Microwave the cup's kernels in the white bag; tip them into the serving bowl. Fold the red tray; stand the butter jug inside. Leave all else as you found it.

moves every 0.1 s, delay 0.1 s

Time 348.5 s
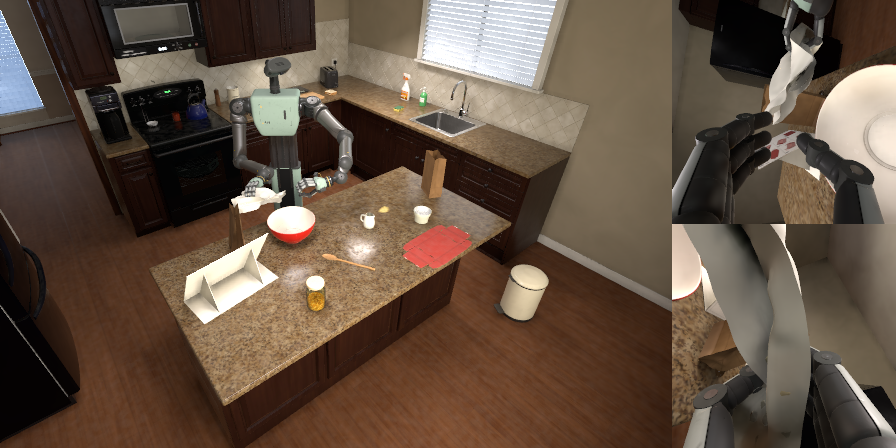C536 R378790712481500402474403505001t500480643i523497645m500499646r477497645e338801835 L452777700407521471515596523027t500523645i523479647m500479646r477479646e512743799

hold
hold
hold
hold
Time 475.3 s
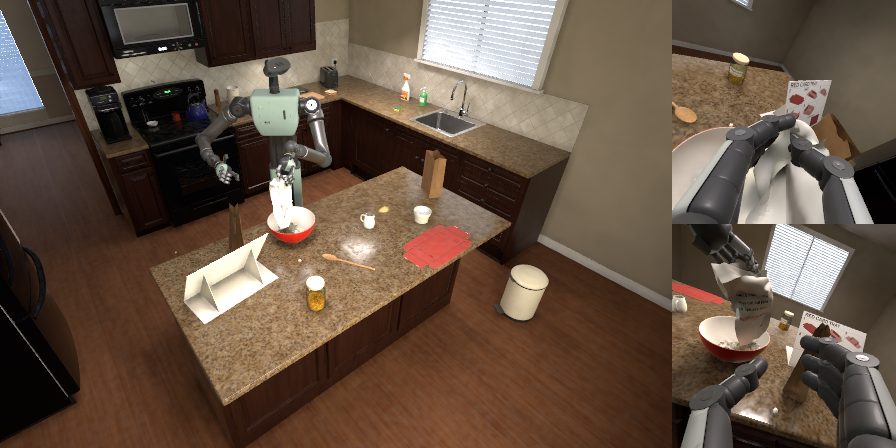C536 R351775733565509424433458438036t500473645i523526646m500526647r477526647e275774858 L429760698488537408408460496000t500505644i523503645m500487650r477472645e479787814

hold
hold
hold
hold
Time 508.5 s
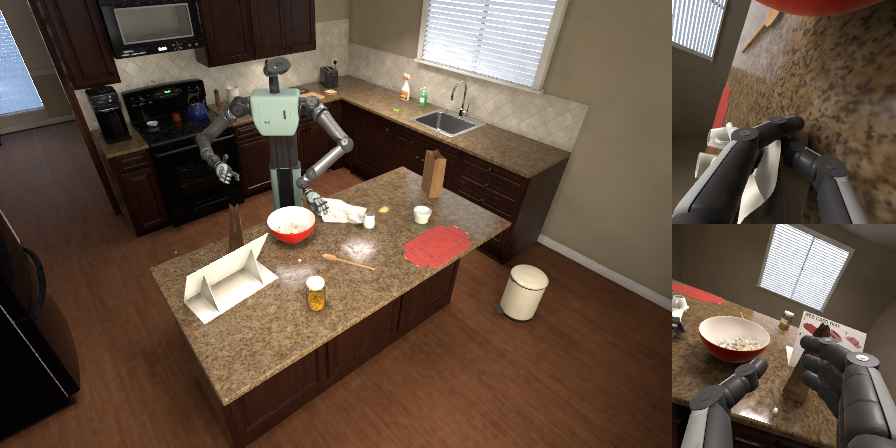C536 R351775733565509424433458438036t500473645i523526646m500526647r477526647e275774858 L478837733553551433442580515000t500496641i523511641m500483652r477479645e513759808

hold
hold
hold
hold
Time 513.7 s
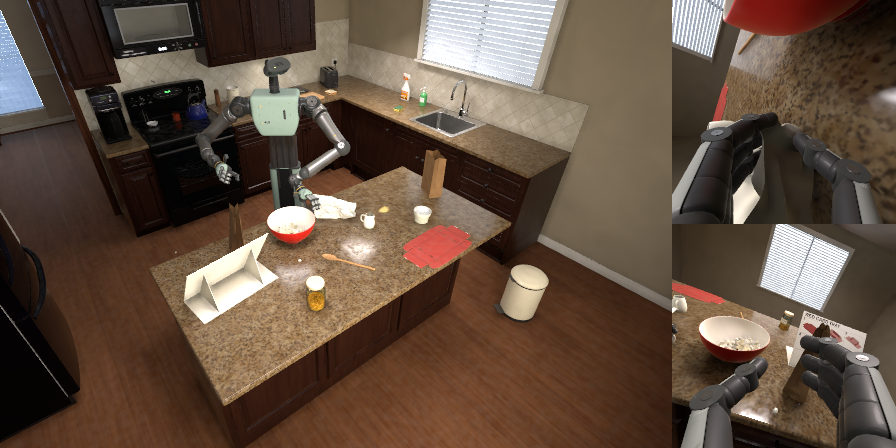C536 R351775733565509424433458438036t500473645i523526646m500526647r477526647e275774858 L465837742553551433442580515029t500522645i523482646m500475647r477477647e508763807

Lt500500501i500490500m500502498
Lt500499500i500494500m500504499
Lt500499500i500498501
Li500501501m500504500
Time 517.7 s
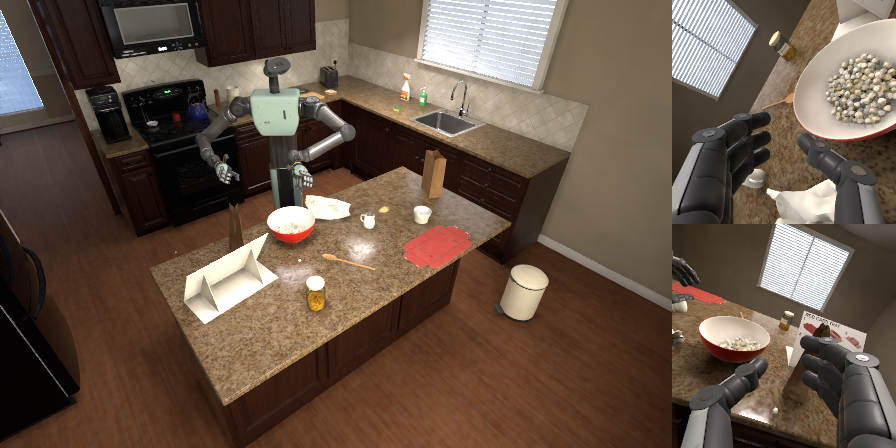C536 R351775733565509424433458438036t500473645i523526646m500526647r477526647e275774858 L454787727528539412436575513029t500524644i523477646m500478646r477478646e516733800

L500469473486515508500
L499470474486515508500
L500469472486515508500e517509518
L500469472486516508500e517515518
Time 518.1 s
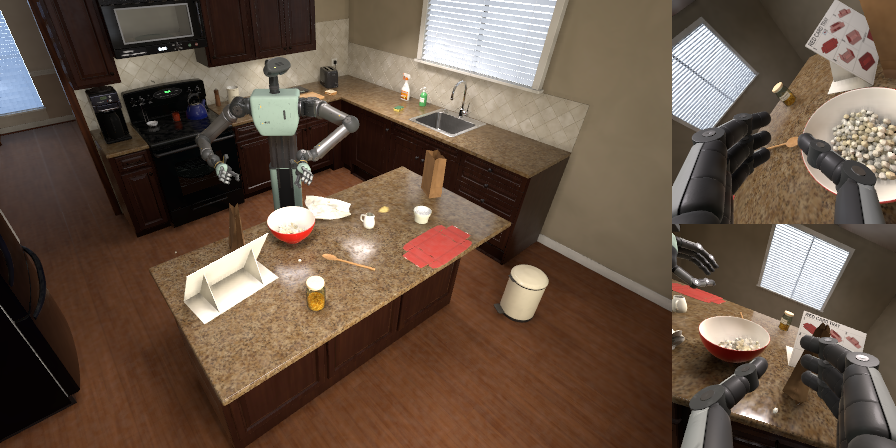C536 R351775733565509424433458438036t500473645i523526646m500526647r477526647e275774858 L452773715503521402430570513029t500524644i523477646m500478646r477478646e521722803

L502470473485516508500e509505510
L501477480489512507500e503500502
L500491492495505503500
L499498499
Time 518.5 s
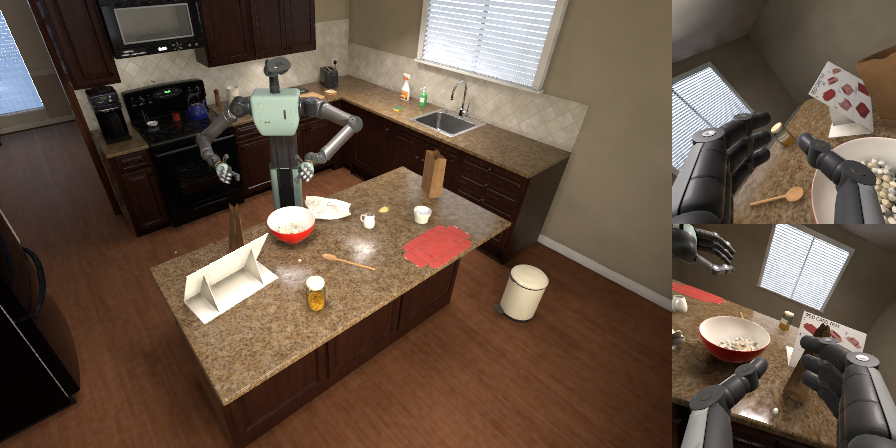C536 R352775733565509424434458438036t500473645i523526646m500526647r477526647e275774858 L452761704481501402425565516029t500524644i523477646m500478646r477478646e526725808

hold
hold
hold
hold
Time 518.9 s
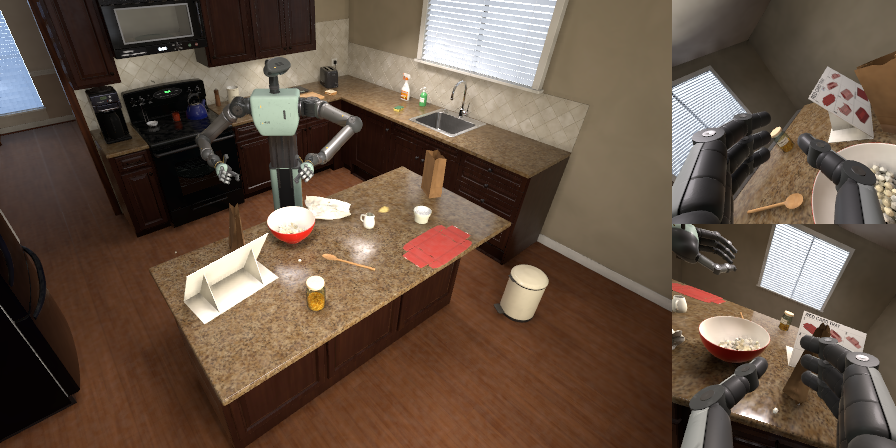C536 R351775733565509424433458438036t500473645i523526646m500526647r477526647e275774858 L452760703480500402425564516029t500524644i523477646m500478646r477478646e526726808

hold
hold
hold
hold
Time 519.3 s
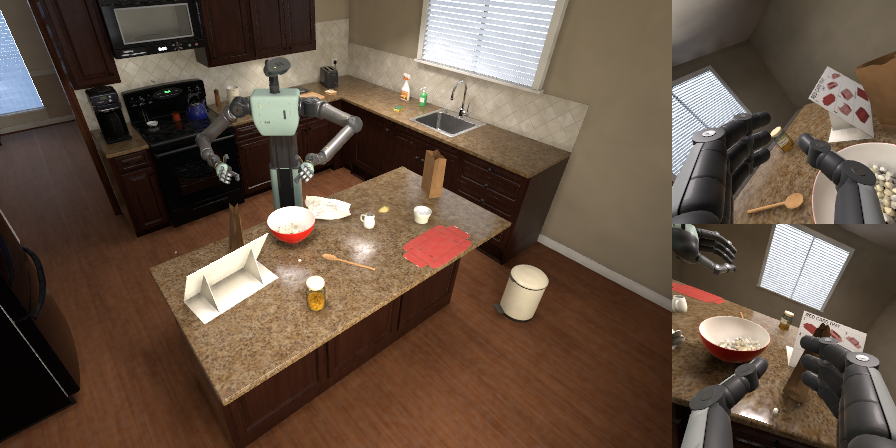C536 R352775733565509424434458438036t500473645i523526646m500526647r477526647e275774858 L452761703480500402425564515029t500524644i523477646m500478646r477478646e526726808

hold
hold
hold
hold
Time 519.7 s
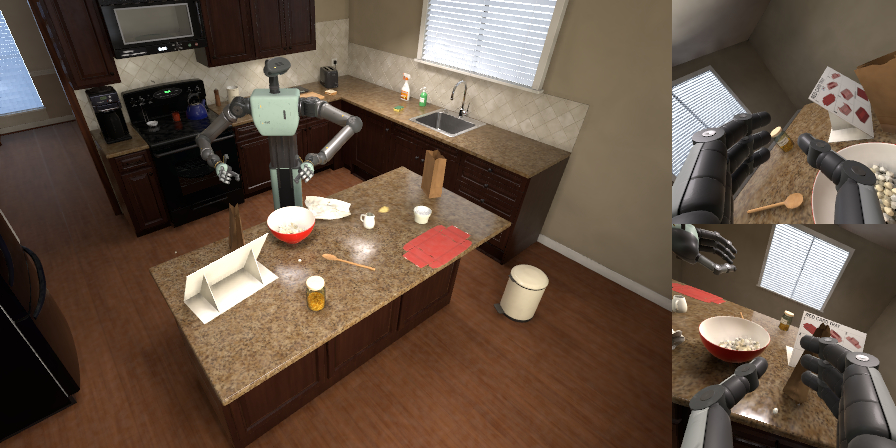C536 R352775733565509424433458438036t500473645i523526646m500526647r477526647e275774858 L452761703480500402425564515029t500524644i523477646m500478646r477478646e526726808

hold
hold
hold
hold
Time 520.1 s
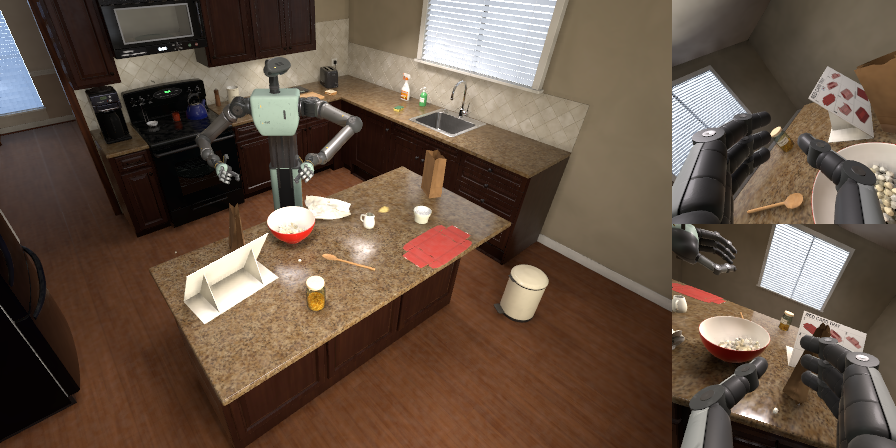C536 R352775733565509424433458438036t500473645i523526646m500526647r477526647e275774858 L452761703480500402425564516029t500524644i523477646m500478646r477478646e526726808

hold
hold
hold
hold
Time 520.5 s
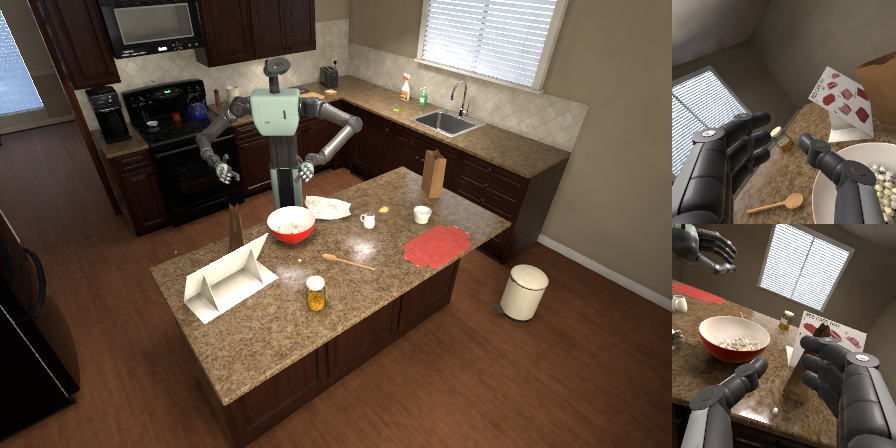C536 R352775733565509424433458438036t500473645i523526646m500526647r477526647e275774858 L452761703480500402425564515029t500524644i523477646m500478646r477478646e526726808

hold
hold
hold
hold
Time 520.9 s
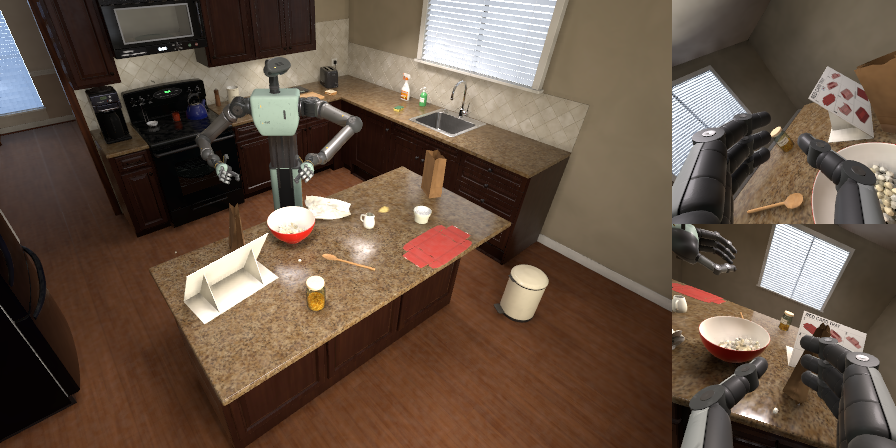C536 R352775733565509424433458438036t500473645i523526646m500526647r477526647e275774858 L452761703480500402425564515029t500524644i523477646m500478646r477478646e526726808

hold
hold
hold
hold
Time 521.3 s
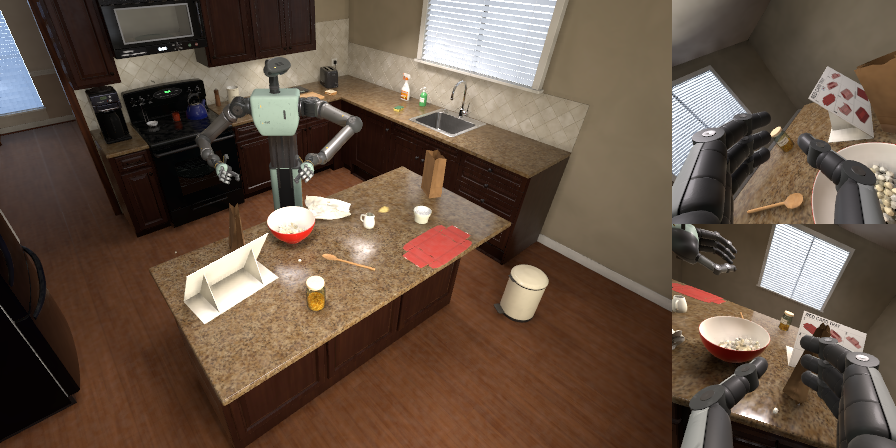C536 R352775733565509424433458438036t500473645i523526646m500526647r477526647e275774858 L452761703480500402425564515029t500524644i523477646m500478646r477478646e526726808

hold
hold
hold
hold
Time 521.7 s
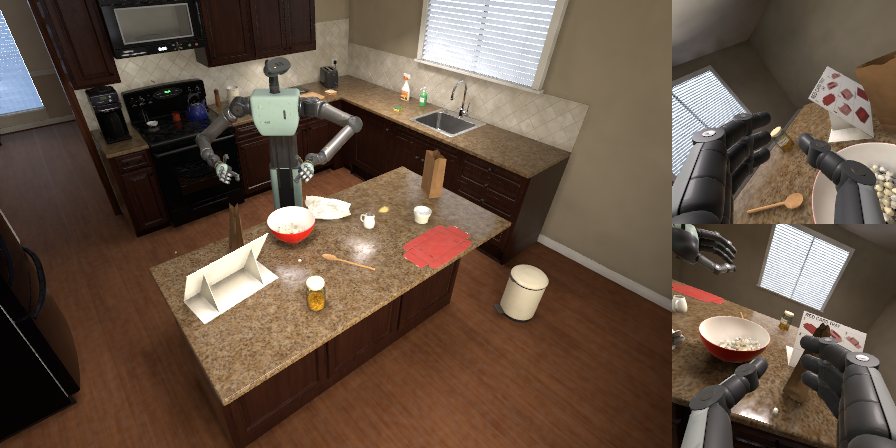C536 R352775733565509424433458438036t500473645i523526646m500526647r477526647e275774858 L452761703480500402425564515029t500524644i523477646m500478646r477478646e526726808

hold
hold
hold
hold
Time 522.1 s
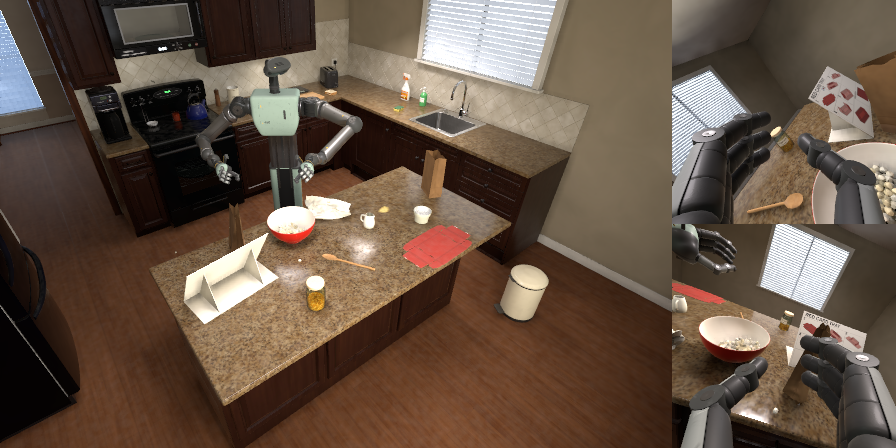C536 R352775733565509424433458438036t500473645i523526646m500526647r477526647e275774858 L452761703480500402425564515029t500524644i523477646m500478646r477478646e526726808

hold
hold
Rt500496501i500506502m500504501r500506502
Rt500484504i500528503m500517504r500527503
Rt500468504i500549499m500534503r500554496
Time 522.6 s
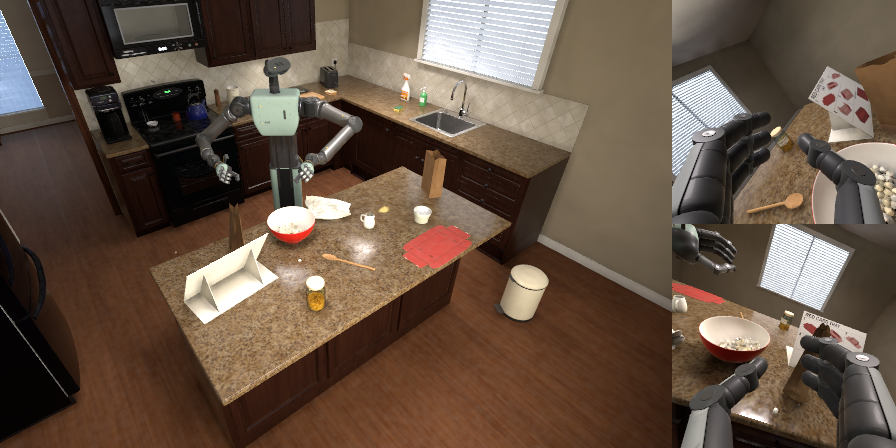C536 R352775733565509424433458438037t500472645i523527647m500527647r477527647e275774858 L452761703480500402425564515029t500524644i523477646m500478646r477478646e526726808

Rt500458499i500565483m500538499r500563484
Ri500543484m500531496r500543484
Rt500480496i500520489
Rt500489497i500506495r500512491
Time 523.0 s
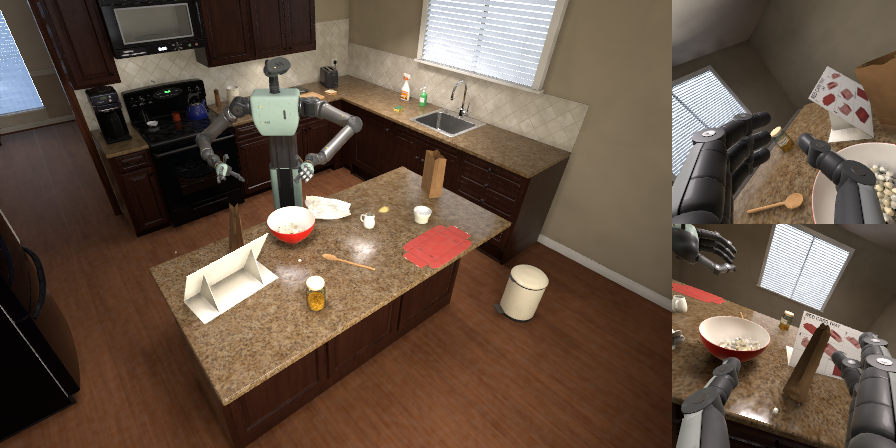C536 R352775733565509424433458438104t500440649i523585642m500562650r477585642e275774858 L452761703480500402425564515029t500524644i523477646m500478646r477478646e526726808

Rt500493498i500507495
Rt500496499i500507495r500506495
R501504498503503500500t500502500i500509492m500497500
R502514492509507502500t500507500i500507494m500494500
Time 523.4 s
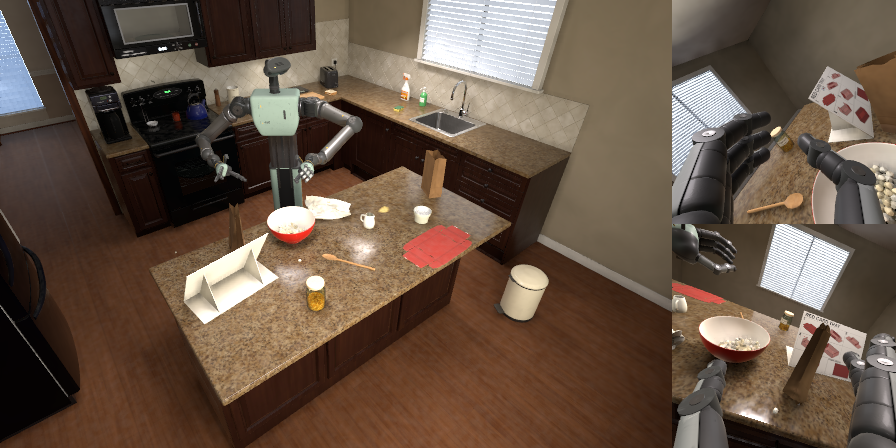C536 R352775733565509424433458438126t500425645i523594636m500573647r477601631e275774858 L452761703480500402425564515029t500524644i523477646m500478646r477478646e526726808

R503522487513510503500t500510500m500491500
R504526486515512503500t500511499m500490499
R504526486516512503500t500509499m500490499
R504525486516512503500t500508500m500490500
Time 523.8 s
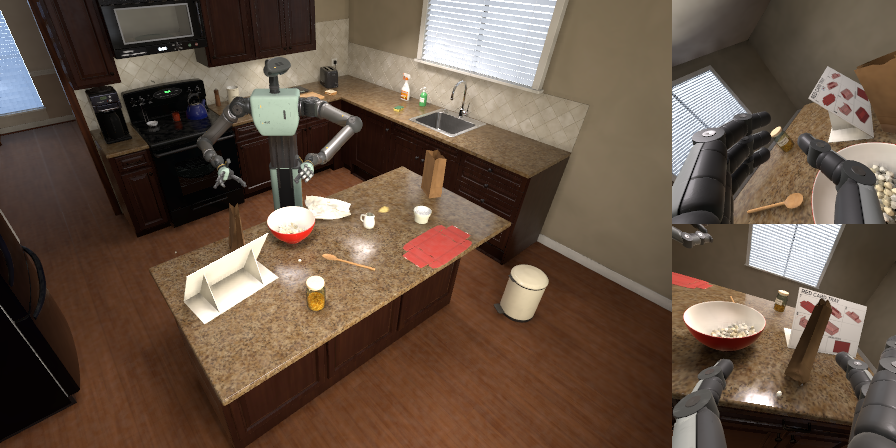C536 R352784727553524419426467441111t500435645i523603629m500563647r477602629e279777853 L452761703480500402425564515029t500524644i523477646m500478646r477478646e526726808

R504525485516512503500t500506500m500490500
R505528485516512503500t500506500m500489500
R505530484515512503500t500507499m500488500
R506533483515512502500t500507499m500488500
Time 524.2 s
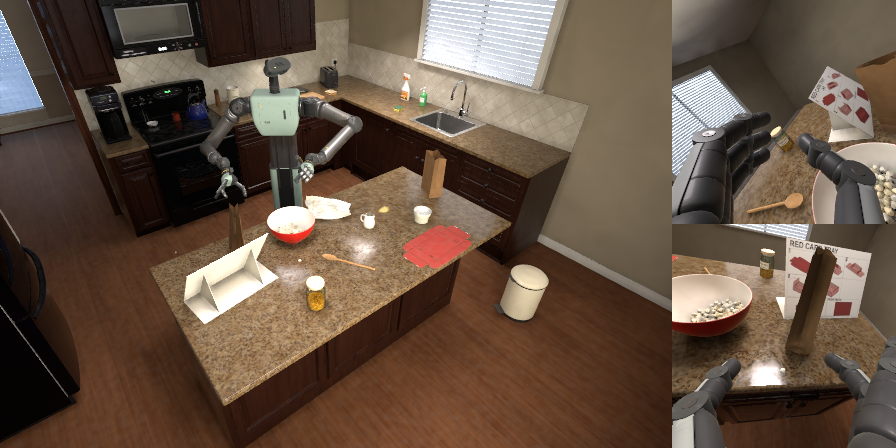C536 R354797720538546419417478449090t500443645i523603629m500551646r477602629e286782843 L452761703480500402425564515029t500524644i523477646m500478646r477478646e526726808

R507534483514512502500t500508499m500488500
R508536483513512501500t500508500m500488500e530507472
R508537483513512500500t500509500m500488500
R507536483512511500500t500509500m500488500
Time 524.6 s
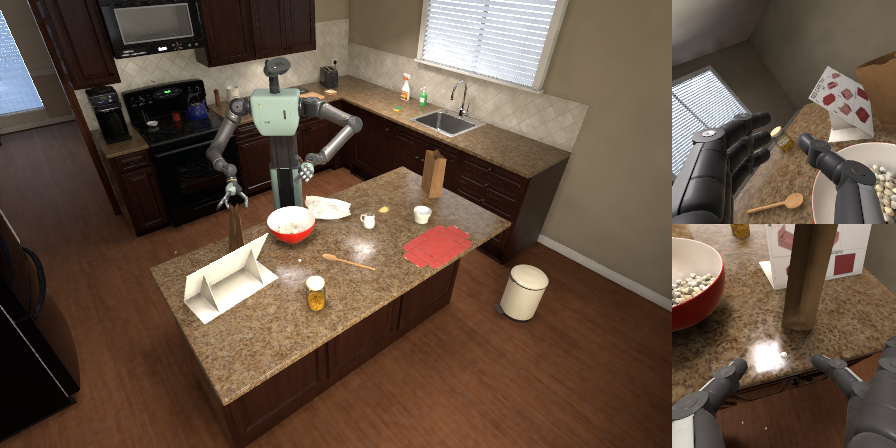C536 R357813712523563426409486460068t500451645i523603629m500536646r477602629e299786831 L452761703480500402425564515029t500524644i523477646m500478646r477478646e526726808

R507537484512511501500t500509500m500495500
R507536484512511501500t500510500m500495500
R506529487510509500500t500511500
R503514494505505500500t500512500
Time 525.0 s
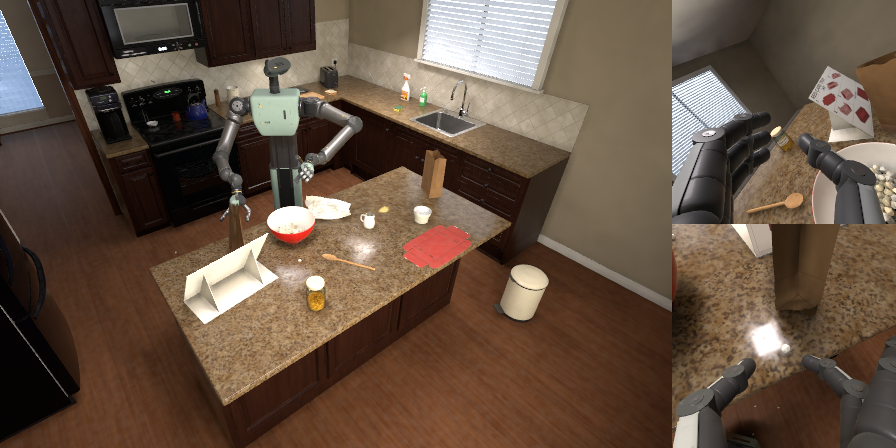C536 R359830704511576436404492474049t500461645i523603629m500527647r477602629e313788820 L452761703480500402425564515029t500524644i523477646m500478646r477478646e526726808

R500502500t500502500m500496499
Rt500509498i500498502m500483495r500497503
Rt500502500i500499500m500501500r500501500
Rt500504500m500505501
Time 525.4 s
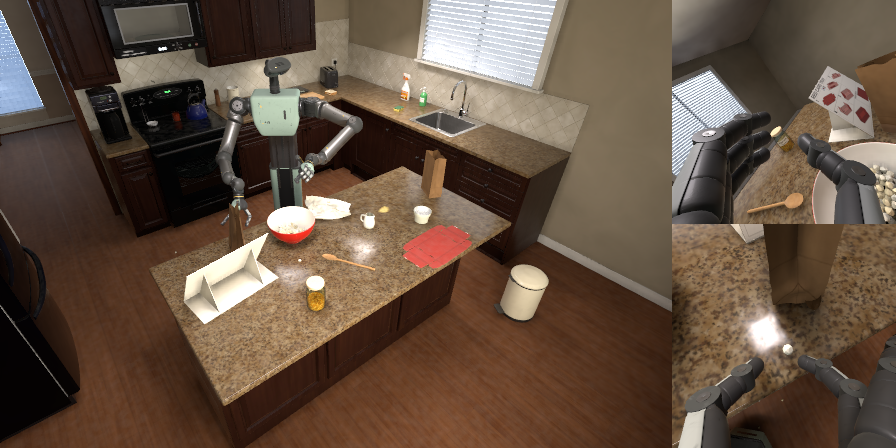C536 R360834702509579439403494478033t500469645i523602629m500520645r477602630e316787818 L452761703480500402425564515029t500524644i523477646m500478646r477478646e526726808

Rt500502501i500502498r500501499
Ri500502498
hold
Rr500502498
